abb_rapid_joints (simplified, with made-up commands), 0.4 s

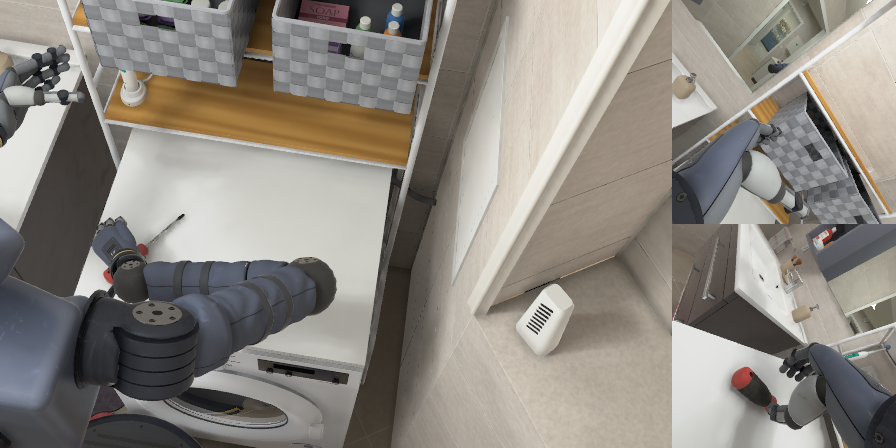R joints 50 34 -104 118 -14 -57 53, 417 -28 62, 43 -4 -90, 52 83 21, 47, tips 15 16 124, 21 78 125, 4 78 125, -12 79 122, -28 81 109. L joints 49 23 -45 145 5 -92 144, 487 -7 510, 55 -83 -3, -81 -55 20, 96, tips 15 12 123, 21 -106 124, 4 -106 125, -13 -107 122, -28 -104 102. Torso joints 862. Camera -220 -476 1442, 49 3 -87, 15 -99 6
T_ROB_R: MoveAbsJ [49.6,34.5,-104.4,117.7,-14.0,-57.2,53.4], v10, fine, tool0;
T_ROB_R: g_MoveTo 47.2;
T_ROB_R: Set_thumb [15.1,15.8,124.0];
T_ROB_R: Set_index [21.0,77.6,125.1];
T_ROB_R: Set_middle [4.1,78.3,125.0];
T_ROB_R: Set_ring [-12.4,78.9,121.7];
T_ROB_R: Set_little [-27.5,81.1,109.4];
T_ROB_L: MoveAbsJ [49.5,22.8,-44.8,145.2,4.8,-92.1,144.4], v10, fine, tool0;
T_ROB_L: g_MoveTo 96.0;
T_ROB_L: Set_thumb [15.1,12.0,123.1];
T_ROB_L: Set_index [21.1,-105.7,124.2];
T_ROB_L: Set_middle [3.9,-106.2,125.3];
T_ROB_L: Set_ring [-12.6,-106.9,121.5];
T_ROB_L: Set_little [-28.2,-104.4,102.2];
Set_torso [862.1];

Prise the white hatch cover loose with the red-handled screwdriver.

T_ROB_R: MoveAbsJ [45.0,33.5,-104.3,111.9,-18.7,-54.0,55.1], v100, fine, tool0;
T_ROB_R: g_MoveTo 47.3;
T_ROB_R: Set_thumb [15.2,15.5,124.1];
T_ROB_R: Set_index [20.9,77.8,125.1];
T_ROB_R: Set_ring [-12.5,78.4,121.7];
T_ROB_R: Set_little [-27.2,81.6,109.2];
T_ROB_L: MoveAbsJ [49.3,23.2,-44.6,145.3,5.0,-91.9,144.4], v10, fine, tool0;
